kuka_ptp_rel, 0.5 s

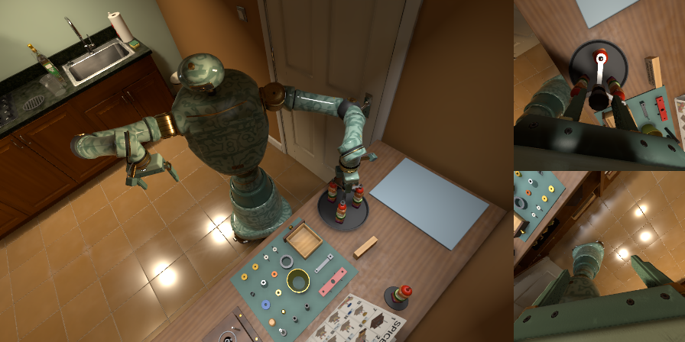R joints 135 53 -96 112 -106 133 -166, 365 -240 1280, 0 0 -100, 0 -100 0, 110. L joints 60 68 -43 101 130 -135 158, 438 427 1073, 1 1 -100, 99 -16 1, 46. Torso joints 385. Base. Camera 948 151 1980, -60 -5 -80, 16 97 -19

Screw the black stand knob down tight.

R: PTP_REL {A1 -0.01, A2 0.03, A3 -0.03, A4 -0.02, A5 -0.02, A6 0.00, A7 -0.06}
L: PTP_REL {A1 0.66, A2 -0.14, A3 -0.73, A4 -0.14, A5 0.54, A6 -0.79, A7 0.80}
L: GRIP(26.7)
